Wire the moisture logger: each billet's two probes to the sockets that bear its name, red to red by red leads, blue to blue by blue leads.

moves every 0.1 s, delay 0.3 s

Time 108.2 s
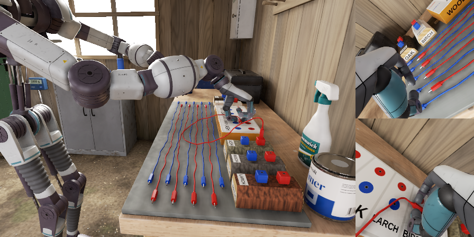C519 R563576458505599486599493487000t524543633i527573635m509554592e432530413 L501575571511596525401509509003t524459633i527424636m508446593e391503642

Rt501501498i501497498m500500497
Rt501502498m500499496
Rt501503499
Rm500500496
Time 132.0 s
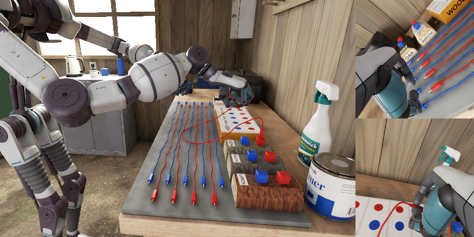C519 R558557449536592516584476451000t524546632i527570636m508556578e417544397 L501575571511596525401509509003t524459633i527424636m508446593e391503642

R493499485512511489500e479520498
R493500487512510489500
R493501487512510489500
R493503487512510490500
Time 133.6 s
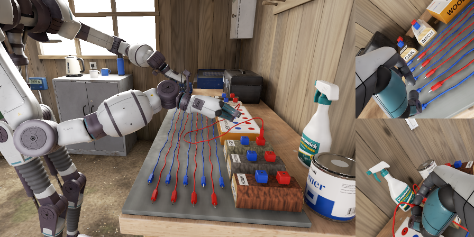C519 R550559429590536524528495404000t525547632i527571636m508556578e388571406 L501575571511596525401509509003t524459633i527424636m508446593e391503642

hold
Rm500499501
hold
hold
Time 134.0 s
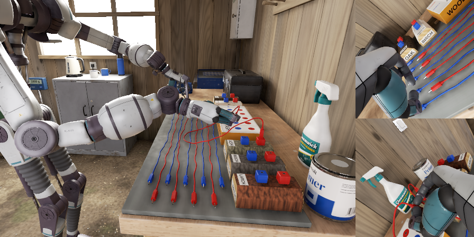C519 R550561429593530522523500403000t524546633i527570635m508557577e388572408 L501575571511596525401509509003t524459633i527424636m508446593e391503642

R504500501
R509499504
R517499508500500499500
R523499512500501498500
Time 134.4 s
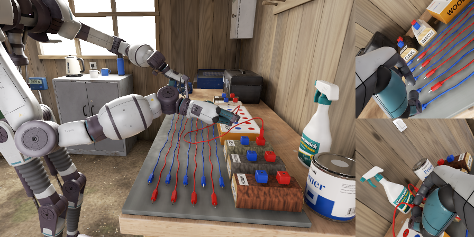C519 R551561429593530522523500403000t524546633i528570635m508556578e388572408 L501575571511596525401509509003t524459633i527424636m508446593e391503642

R527500514501501498500e523489516
R529500514501500497500t502513494i502488493m500500501e524487515
R529503513501500496500t502511495i502489494e523486517
R527507512501500496500t502514494i502487493
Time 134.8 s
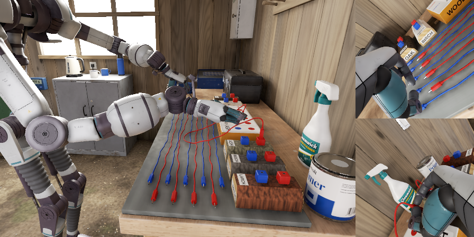C519 R562560434594527521522500402000t524546633i528570635m508556578e396568414 L501575571511596525401509509003t524459633i527424636m508446593e391503642

R523511510501500495500t502516492i503485491
R517515508501501495500t503518490i504483489
R510513505501501496500t503520489i504481488
R504509502t504522487i505479486
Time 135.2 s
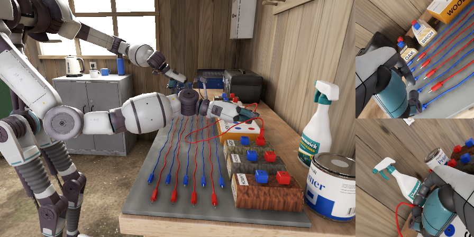C519 R573564439596520522522500403000t524546633i527571636m508556578e406563422 L501575571511596525401509509003t524459633i527424636m508446593e391503642

R500508500t503520488i504480487
R499508499t503516491i504483489
R499506500t503512493i503486491m500501499
R500506500t502509496i502489494
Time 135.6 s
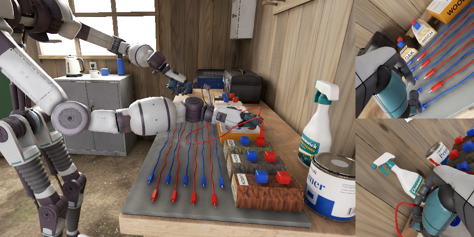C519 R575568440596517521522500402000t524547633i527571636m508556578e408561425 L501575571511596525401509509003t524459633i527424636m508446593e391503642

Rt502510495i502488493
Rt502513494i503486492m500499500
Rt502515492i503484490
Rt503517491i504482489
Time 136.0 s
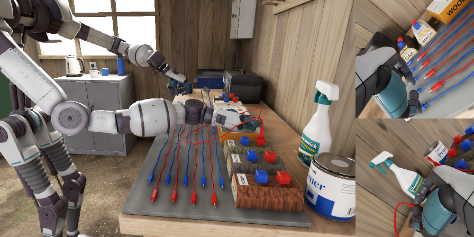C519 R574569440596517521522500402000t524547633i527571636m508557578e408561425 L501575571511596525401509509003t524459633i527424636m508446593e391503642

Rt502519489i501481487m500500501
Rt504522486i500480486
R500505501t505521487i504479485
R499505502
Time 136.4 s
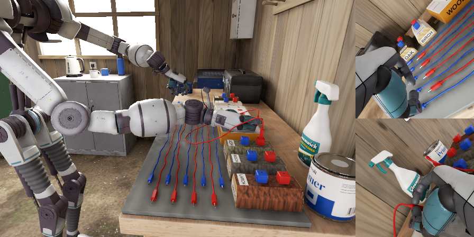C519 R575569440596517521522500402000t523547633i528570636m508556578e408561425 L501575571511596525401509509003t524459633i527424636m508446593e391503642

R497505502
R496505502
R496505503
R495505503
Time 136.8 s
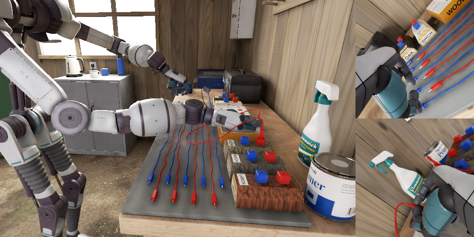C519 R574569441596517521522500402000t523547632i528571636m508556579e408561425 L501575571511596525401509509003t524459633i527424636m508446593e391503642

R494505503
R494505502
R494505501
R494505500
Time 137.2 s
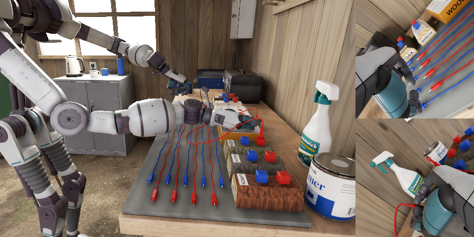C519 R573569442596517521522499402000t522547632i528571637m508556579e406562426 L501575571511596525401509509003t524459633i527424636m508446593e391503642

Rt506520489i504478484
hold
hold
hold
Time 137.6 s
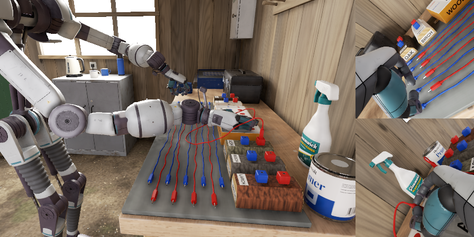C519 R571569442596517521522500402000t522547632i528571637m508556579e405564425 L501575571511596525401509509003t524459633i527424636m508446593e391503642

R497502499500500504500
R496502497499500506500
R495502496498500507500
R494503496498500508500
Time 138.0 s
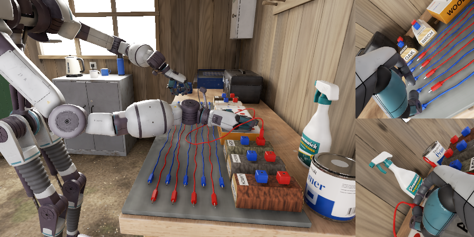C519 R571569442596520521522500402000t523547632i528571637m508556579e405564425 L502575571511596525401509509003t524459633i527424636m508446593e391503642

R494503495499500507500e498501493
R494503495499500507500t504522487i504477484
R494504496499500506500
R495502497499500505500
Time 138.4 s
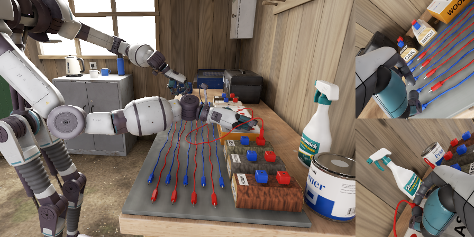C519 R570570441594528521522500402000t524546633i528571637m508556579e404564424 L502575571511596525401509509003t524459633i527424636m508446593e391503642

Rt504524486i505476484
hold
hold
R496504499
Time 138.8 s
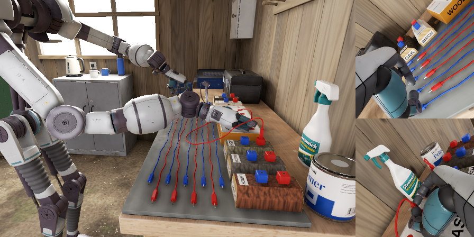C519 R569570440592534521522500402000t524546634i527571637m508556579e404564423 L502575571511596525401509509003t524459633i527424636m508446593e391503642

R497506499t504525484i506475483
R497508499
R497509499
R498510499
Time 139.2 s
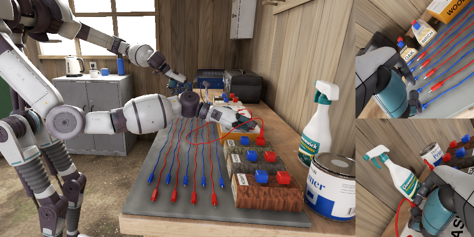C519 R569570440592534521522500402000t525546635i527571637m508556579e404564423 L502575571511596525401509509003t524459633i527424636m508446593e391503642

R498512499
R499512499
R499512499
R498511499
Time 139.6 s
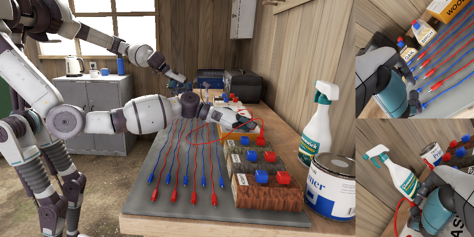C519 R569572440592534521522500402000t528546635i527571637m508556579e404564423 L501575571511596525401509509003t524459633i527424636m508446593e391503642

R498509499
R499510499
R499511499
hold
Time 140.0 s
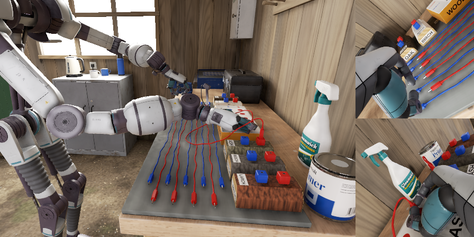C519 R569573440592534521522499402000t528546635i527570637m508556579e405563423 L501575571511596525401509509003t524459633i527424636m508446593e391503642

hold
R500507499t500522487i505479486
R501504499t499520489i504481488m501500499
Rt499514491i503486491m500500502
Rt497504496i501496496m500498509
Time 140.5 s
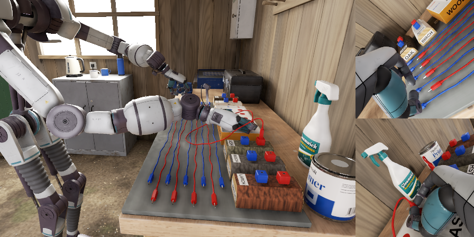C519 R570573440592534521522499402000t528546635i527570637m508556579e405563424 L501575571511596525401509509003t524459633i527424636m508446593e391503642

R500504499t497497498i500504498m500499508
Rt497496499i500505499m500499512
Rt497496499i500505499m500501509
Ri499502500m500501509
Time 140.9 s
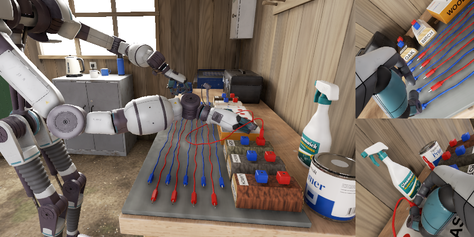C519 R570573440592535521522500402000t526545634i527571636m508554585e405564424 L501575571511596525401509509003t524459633i527424636m508446593e391503642

Rt500499500m500501506
Rt500499500i499501500m500501504
Ri500501500
R500504499t500499500
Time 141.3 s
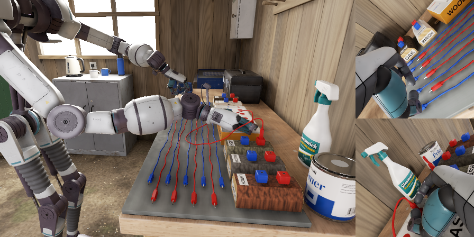C519 R570573440592535520522500402003t524541633i526576635m508554594e405563424 L501575571511596525401509509003t524459633i527424636m508446593e391503642

R496503498
R492501497m500501500
R486497496
R481491495e485510488
R482482494499499500500m500500498e487507485
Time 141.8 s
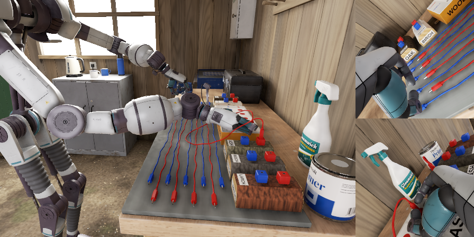C519 R569573439592535520522500402005t524540633i526577635m508555596e403565423 L502575571511596525401509509003t524459633i527424636m508446593e391503642

R484477492497498502500e490503480
R482474487494495505500m500499498e492498464 L500501500
R477476482490492509500t500501500i500499500e489495451
R473479477488490511500t500502499i500498499m500500498e487493447
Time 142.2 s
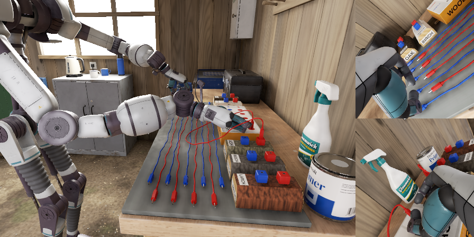C519 R561567437591535521523499403006t524540633i526577635m508555595e398568417 L502575571511596525401509509003t524459633i527424636m508446593e391503642

R472481474488489511500t500501500i500499500m500500499e485491447
R471486472487489511500t500501500i500499500e484488446 L499501500
R470488471487489511500t500503499i500497499m500500496e483484445
R470490470488489511500t500500501i500500501m500500501e482480445
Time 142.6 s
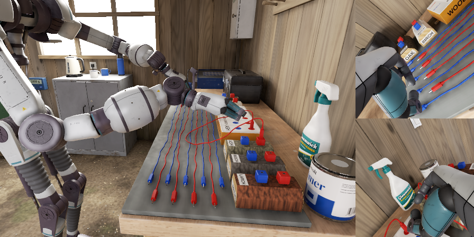C519 R549556427582552525536487408003t524541633i527575635m508555592e393565395 L502575570511596525401509509003t524459633i527424636m508446593e391503642

R470493468488489511500e482477446
R470495467487490511500t500499501i500502501m500500502e481475447
R470496466487490511500m500500501e480472449
R470496466488490511500e479469452
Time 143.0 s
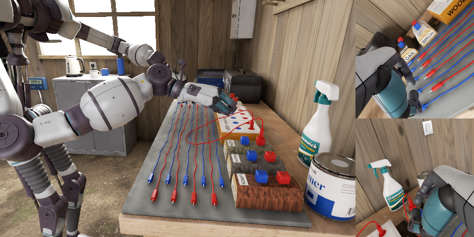C519 R536551414569568525552476418002t524542633i527575636m508554592e386557373 L502575571511596525401509509003t524459633i527424636m508446593e391503642

R470497466488489512500 L500499500
R469501466488489512500
R470503466488490511500
R471503466488490511500
